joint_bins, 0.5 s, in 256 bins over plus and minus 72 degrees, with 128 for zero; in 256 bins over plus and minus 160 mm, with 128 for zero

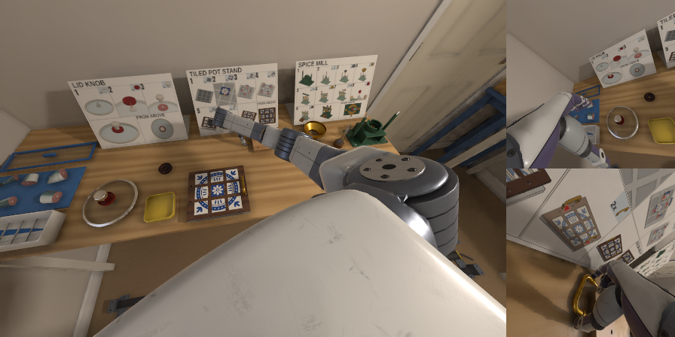R joints 48 22 -50 52 6 -93 70, 622 -371 13, -34 -22 -91, 54 -84 0, 56, tips 14 -1 124, 15 95 125, 6 44 74, -10 40 66, -22 39 59. L joints 91 60 -58 113 74 -97 47, 521 275 448, 0 0 -100, -100 0 0, 96, tips 15 12 123, 21 -106 124, 4 -106 125, -13 -107 122, -28 -104 102. Torso joints 783. Base. Head -35 57. Camera 107 -40 661, 44 -31 -84, -57 -82 0

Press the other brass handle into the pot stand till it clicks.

128 129 128 130 128 126 128 106 129 133 128 129 121 129 128 128 123 128 128 123 129 129 124 128 128 128 128 128 128 128 255 128 128 128 128 128 128 128 128 128 128 128 128 128 128 128 128 128 128 128 128 128
